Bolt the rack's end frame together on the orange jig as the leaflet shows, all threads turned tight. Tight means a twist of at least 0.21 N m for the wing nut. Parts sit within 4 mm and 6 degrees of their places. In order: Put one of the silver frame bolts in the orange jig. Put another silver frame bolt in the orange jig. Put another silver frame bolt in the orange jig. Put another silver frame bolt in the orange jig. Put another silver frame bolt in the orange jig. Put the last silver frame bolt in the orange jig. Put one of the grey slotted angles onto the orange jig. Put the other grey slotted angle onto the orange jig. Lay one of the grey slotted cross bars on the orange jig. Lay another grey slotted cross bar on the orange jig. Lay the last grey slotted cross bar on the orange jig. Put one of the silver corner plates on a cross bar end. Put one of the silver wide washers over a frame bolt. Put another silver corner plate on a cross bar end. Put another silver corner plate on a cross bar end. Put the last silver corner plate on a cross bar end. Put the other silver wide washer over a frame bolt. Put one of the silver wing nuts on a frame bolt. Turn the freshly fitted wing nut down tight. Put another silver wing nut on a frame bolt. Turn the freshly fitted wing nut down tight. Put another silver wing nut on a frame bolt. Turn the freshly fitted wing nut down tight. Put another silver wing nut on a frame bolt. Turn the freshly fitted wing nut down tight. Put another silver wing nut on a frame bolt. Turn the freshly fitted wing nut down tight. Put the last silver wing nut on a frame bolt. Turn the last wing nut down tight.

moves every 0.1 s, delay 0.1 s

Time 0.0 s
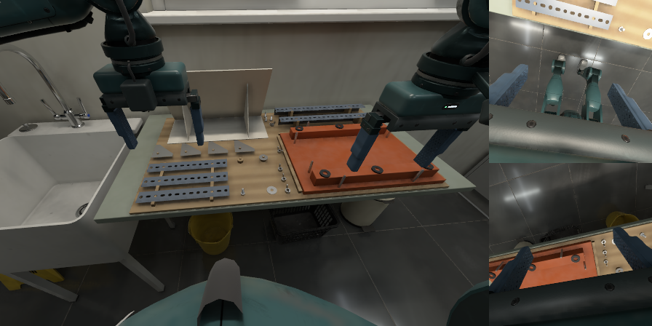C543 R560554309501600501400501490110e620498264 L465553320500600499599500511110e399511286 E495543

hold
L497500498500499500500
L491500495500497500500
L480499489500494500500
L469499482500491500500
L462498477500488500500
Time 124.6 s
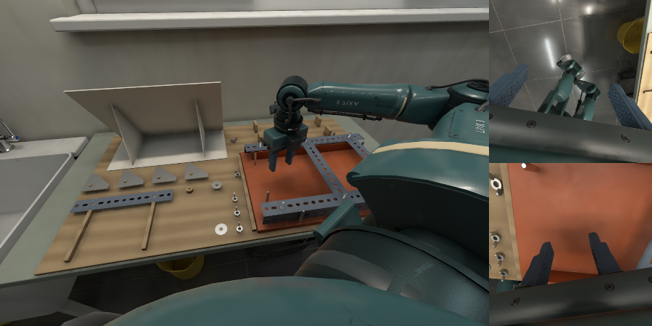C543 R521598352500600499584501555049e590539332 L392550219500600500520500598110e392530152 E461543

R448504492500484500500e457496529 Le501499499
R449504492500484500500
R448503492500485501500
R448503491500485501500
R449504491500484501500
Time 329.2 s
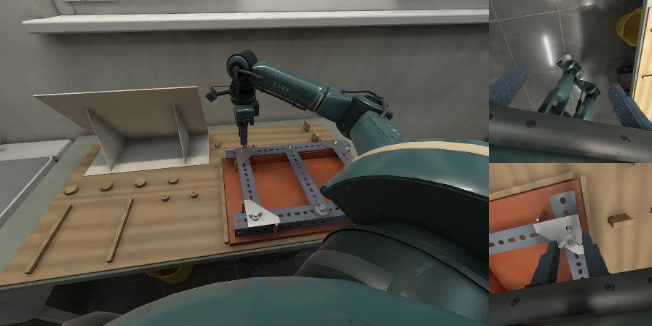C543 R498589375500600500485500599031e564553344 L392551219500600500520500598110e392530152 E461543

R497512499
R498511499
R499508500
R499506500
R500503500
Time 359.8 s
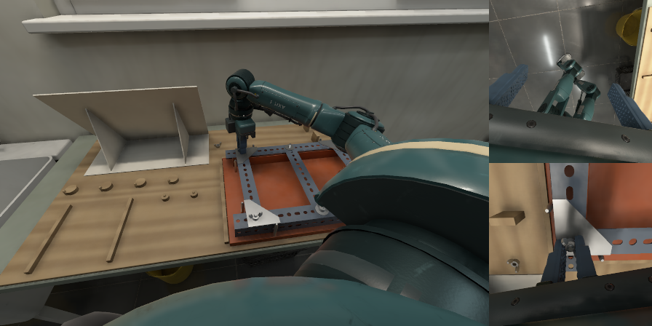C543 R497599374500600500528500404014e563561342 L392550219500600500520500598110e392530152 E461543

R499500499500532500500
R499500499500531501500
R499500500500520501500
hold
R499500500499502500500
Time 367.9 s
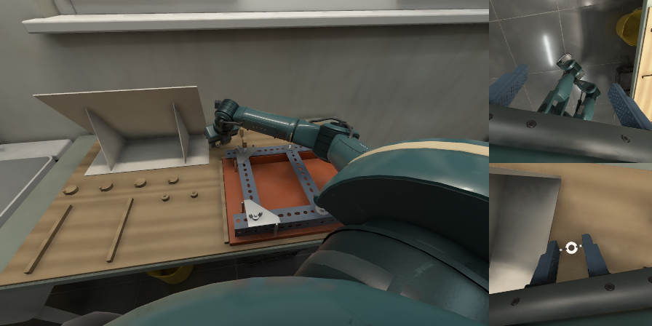C543 R472613402472585544585500553031e553568342 L392550219500600500520500598110e392530152 E461543

hold
R502494499
R505487498500499500500
R516479496500496500500
R527474492500493500500
R536474488500490500500
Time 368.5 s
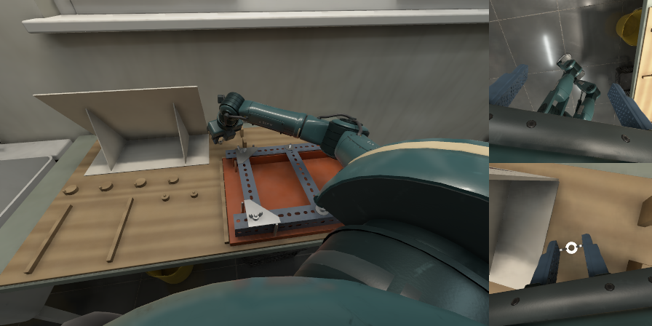C543 R479605400470585543582500558031e562564342 L392550219500600500520500598110e392530152 E461543

R541478486500488500500
R544482485500488500500
R545484485499488500500
R545485485499487500500
R546486485499487500500
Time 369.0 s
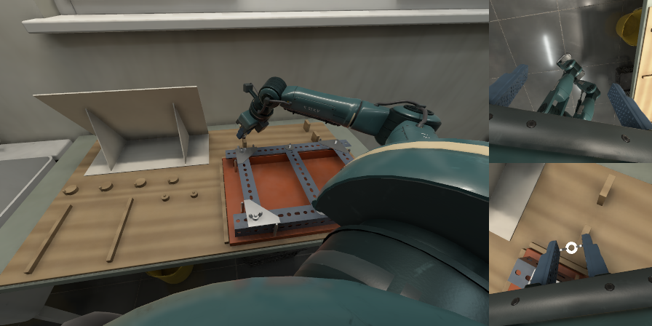C543 R503595392461585535566500575031e587551333 L392550219500600500520500598110e392530152 E461543

R546486484500488500500
R546486484500488500500
R546487485500487500500
R546489485499487500500
R544495485499488500500e517475471
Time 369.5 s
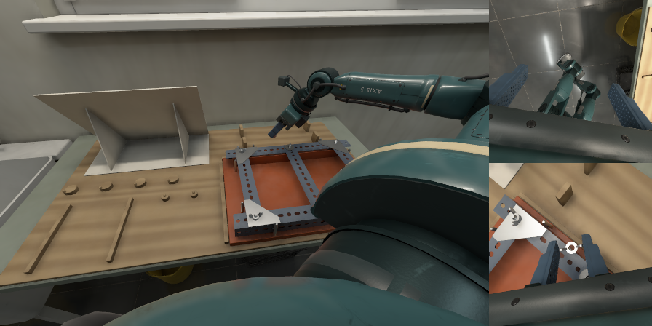C543 R528588384454585525547500588031e604530316 L392550219500600500520500598110e392530152 E461543

R539500487500489500500
R527506491500492500500
R514509495
R505507498500499499500
hold
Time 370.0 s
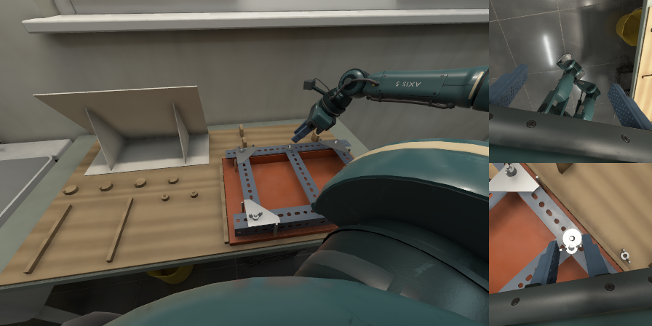C543 R541590380451585519537500593031e608525309 L392550219500600500520500598110e392530152 E461543

hold
hold
R494503502
R490506504
R491508504
R493509503500501500500
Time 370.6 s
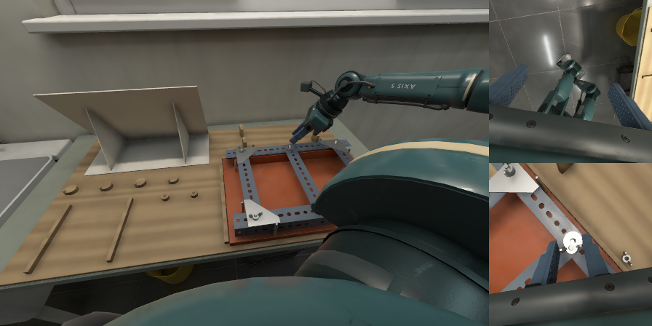C543 R538592381452585519536500593031e607527312 L392550219500600500520500598110e392530152 E461543

R497508501
R499505500
R500503500
hold
R500500500
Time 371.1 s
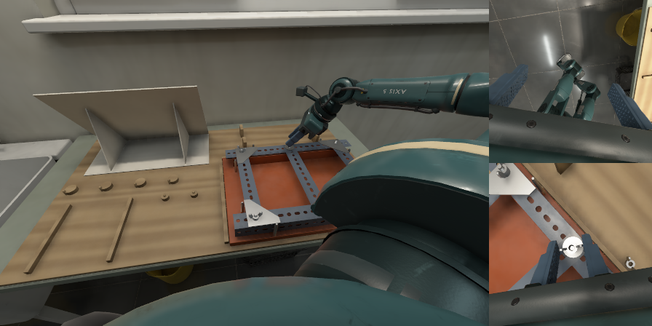C543 R537595381452585520537500593031e606528313 L392550219500600500520500598110e392530152 E461543

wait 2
R500501500
R500503500
R500504500
R501503500500500500510
R500502499500500500507
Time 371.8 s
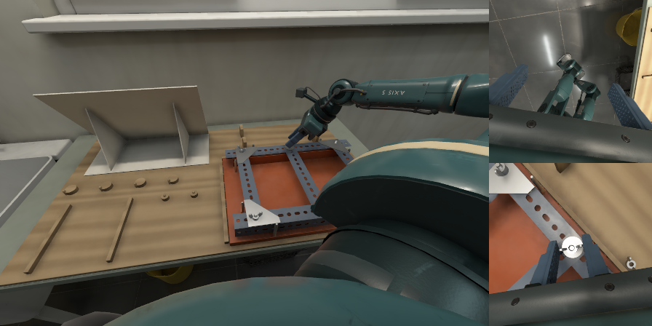C543 R537596381452585520537500593032e606528313 L392550219500600500520500598110e392530152 E461543

hold
R500500500
R501500501500499500500
R500500500499495499500
R499501498498490497500
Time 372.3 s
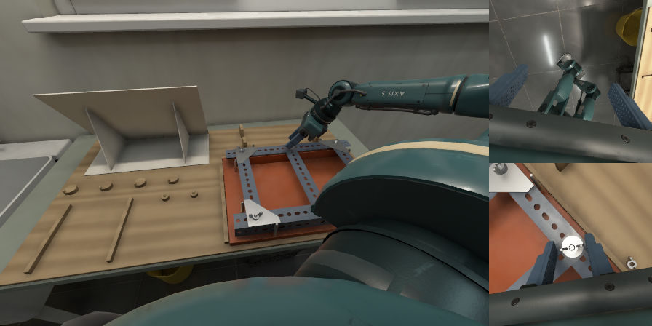C543 R537596381452586519536500593038e606528314 L392550219500600500520500598110e392530152 E461543

R500501498498482494500
R500502498498475491500
R501502497499471490500
R501502497500469489500
R501502498501468489500
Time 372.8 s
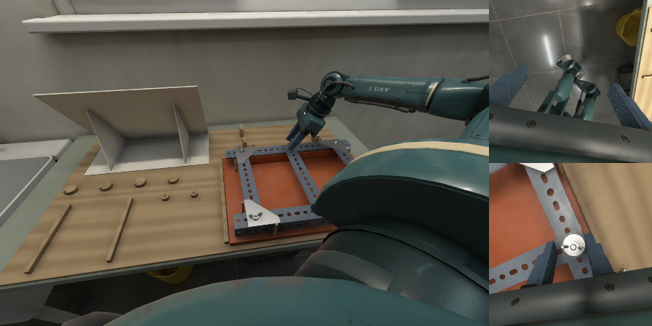C543 R537597380461592498494500600038e601537322 L392550219500600500520500598110e392530152 E461543

R501502499503468489500
R502502500504468490500
R502501500505468490500
R502501501506468491500
R501501502507469492500
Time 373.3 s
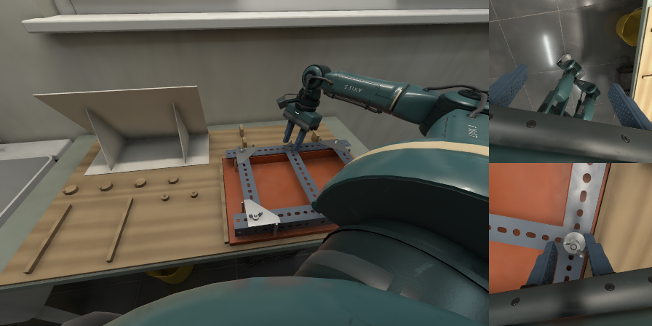C543 R538598379486598489437500578038e593544329 L392550219500600500520500598110e392530152 E461543

R500501502508470493500
R500500502508472494500
R500500502507479496500
R500501501504487498500
R500501500502494499500
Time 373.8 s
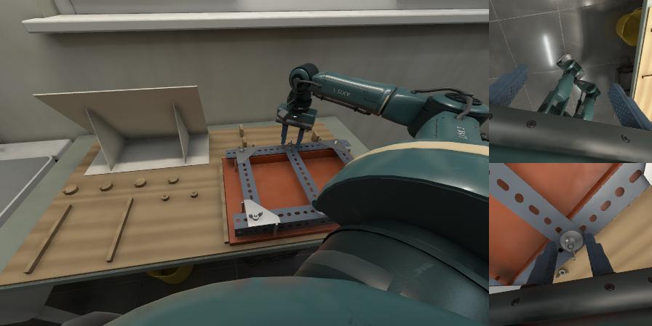C543 R538598381500600499408500539038e593545329 L392550219500600500520500598110e392530152 E461543

hold
hold
R500500500500500501500
R500501500500500501461
hold
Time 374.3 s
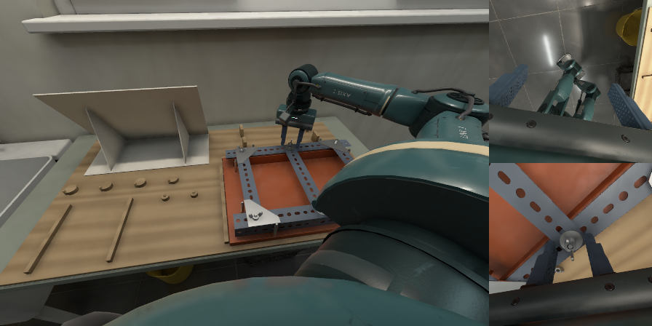C543 R538598381500600500407500536038e593545329 L392550219500600500520500598110e392530152 E461543

R500500500
hold
hold
hold
hold
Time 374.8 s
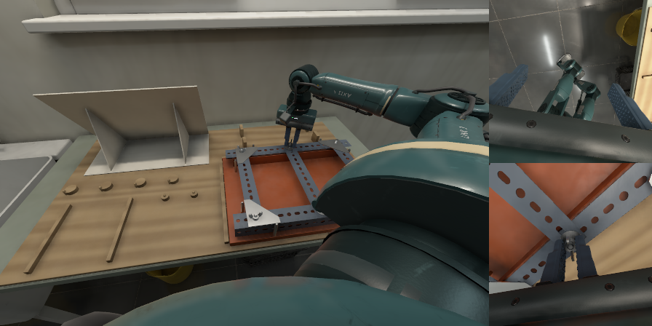C543 R538598381500600500407500536014e593545329 L392550219500600500520500598110e392530152 E461543

hold
R500500500500524500500
R500500500500549500500
R500500500500558500500
R500500500500560500500
R500500500500560500500
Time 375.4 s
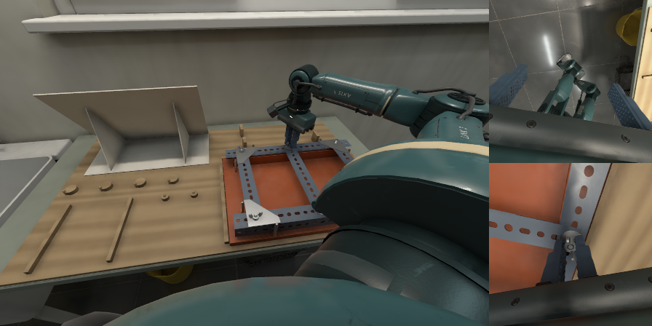C543 R538598381500600500462500593014e593545329 L392550219500600500520500598110e392530152 E461543

R500500500500559500500
R500500500500559500500e501497500
R500500500500559500500
R500500499500559500500
R500500499500559500500
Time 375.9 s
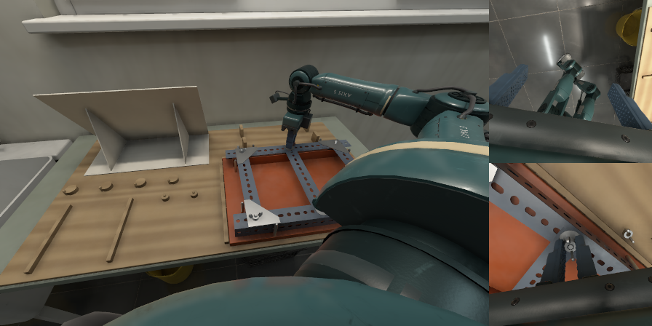C543 R538599381500600501567500574014e593545329 L392550219500600500520500598110e392530152 E461543

R500500499499559500500
R500500499499560500500
R500500499500560500500
R500500499500559500500
R500500499499559500500
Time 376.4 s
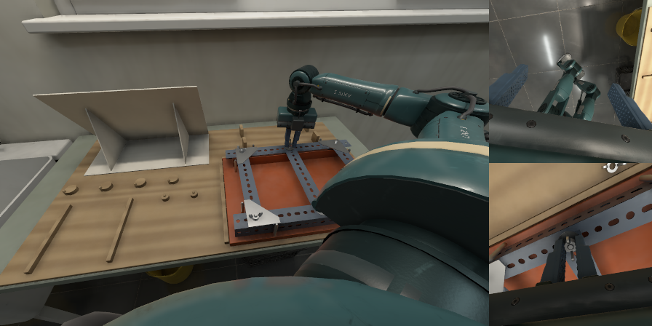C543 R538599381500600501596501471014e593545329 L392550219500600500520500598110e392530152 E461543

R500500499499559500500
R500500499500559500500
R500500499500554500522
R500499500499527500500
R500498501499496500500
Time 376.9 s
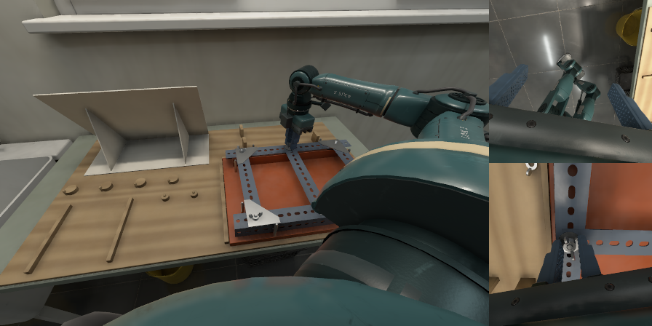C543 R539599381500600500536500407030e593545329 L392550219500600500520499598110e392530152 E461543

R499498501500468500500
R499499500500449500500
R500500500500442500500
R501500500500441500500
R500500500500441500500
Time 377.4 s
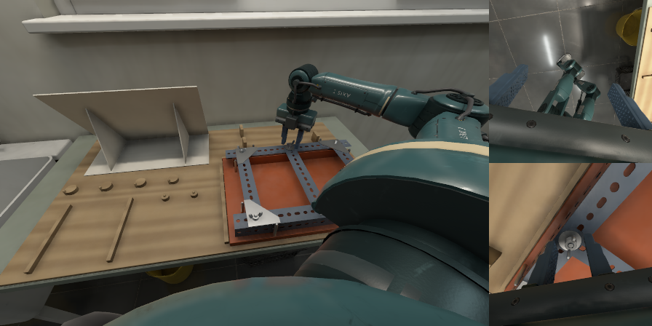C543 R538598381500600500595500468036e593545329 L392550219500600500520500598110e392530152 E461543

R500500500500441500500
R500500500500441500500
R500500500500441500500e501496500
R500500500500441500500
R500500500500441501500
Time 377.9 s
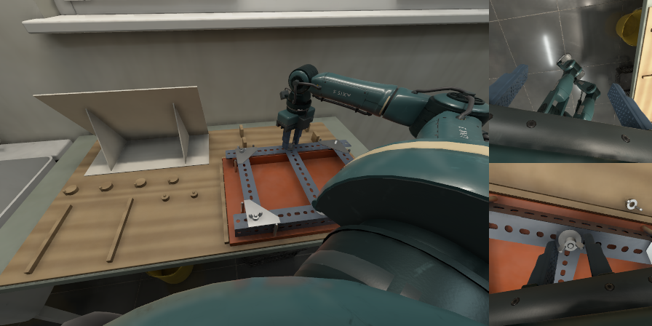C543 R538598381500600500570499572036e593545329 L392551219500600500520500598110e392530152 E461543

R500501499499441500500
R500500500500441500463
R500500500500441500500
R500500500500445500500
R500500500500466500500
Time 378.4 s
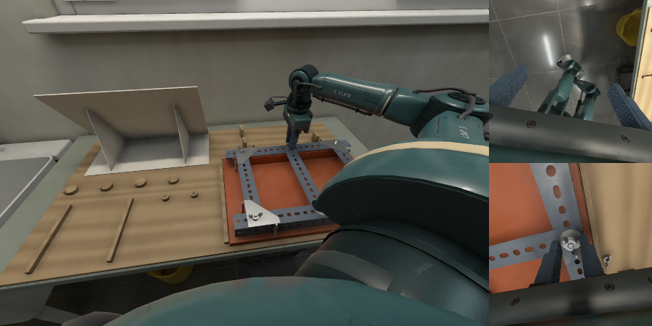C543 R538598381500600500468500595016e593545329 L392551219500600500520500598110e392530152 E461543

R500500500500488500500
R500500500
hold
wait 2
R500500500500525500500
R500500500500550500500
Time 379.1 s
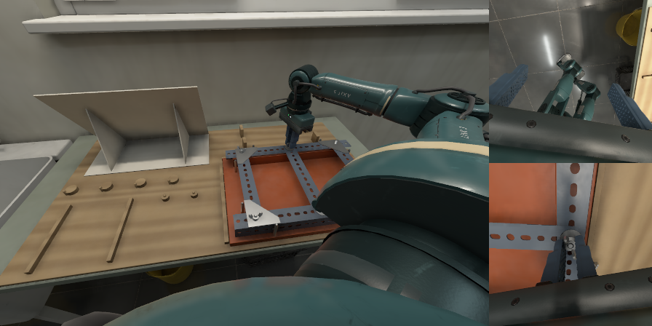C543 R538598381500600500462500593014e593545329 L392551219500600500520500598110e392530152 E461543

R500500500500559500500
R500500500500559500500
R500500500500559500500
R500500500500559500500
R500500500500559500500
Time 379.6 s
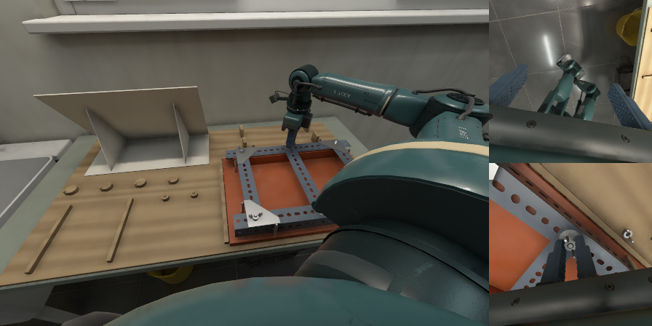C543 R538598381500600500566500575014e593545329 L392551219500600500520500598110e392530152 E461543

R500500500500560499500
R500500500500559499500
R500500500500559500500
R500500500500559500500
R500500500500560499500
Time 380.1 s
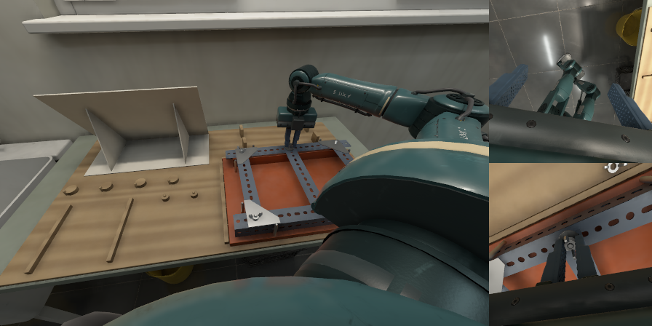C543 R538599381499600500596501473014e593546329 L392551219500600500520500598110e392530152 E461543

R500500500500560499500
R500500500500554500522
R500500500500527500500
R500500500500495500500
R500500500500468500500e500497501
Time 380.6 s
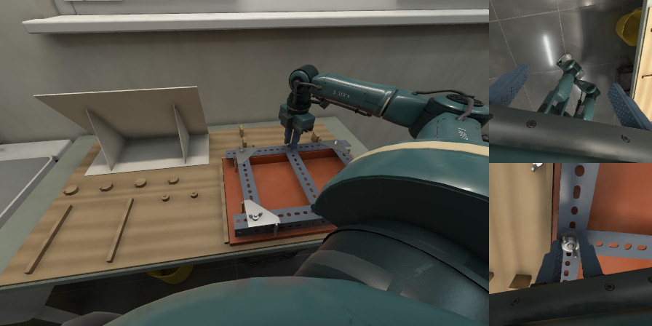C543 R538599381500600500549500413032e593546329 L392551219500600500520500598110e392530152 E461543

R500500499500450500500
R500500500500442500500
R500500500500441500500
R500500500500441500500
R500500500500441500500
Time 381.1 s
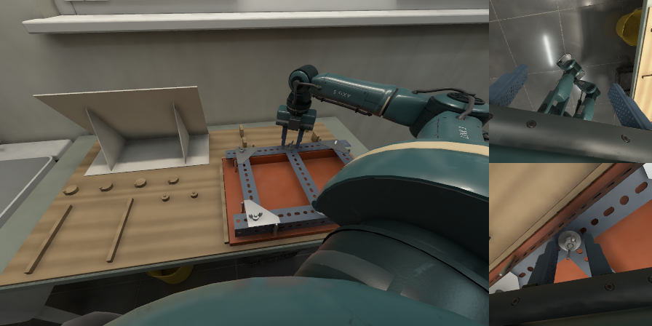C543 R538598381500600500600500491036e593545329 L392551219500600500520500598110e392530152 E461543

R500500500500441500500
R500500500500441500500
R500500500500441500500
R500500500499440500500
R500500500499441500500
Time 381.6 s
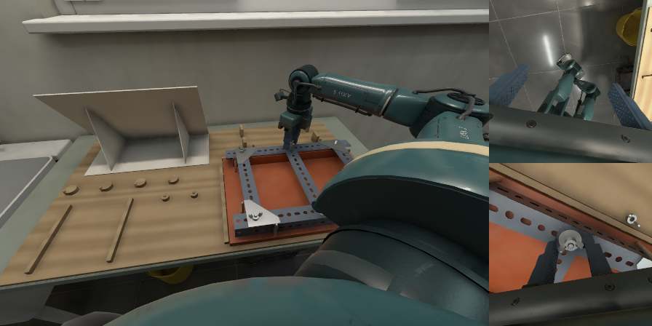C543 R538598381500600500551500586036e593545329 L392551219500600500520500598110e392530152 E461543

R500500500500441501464
R500500500500441501500
R500500500500445500500
R500500500500466500500
R500500500500488500500
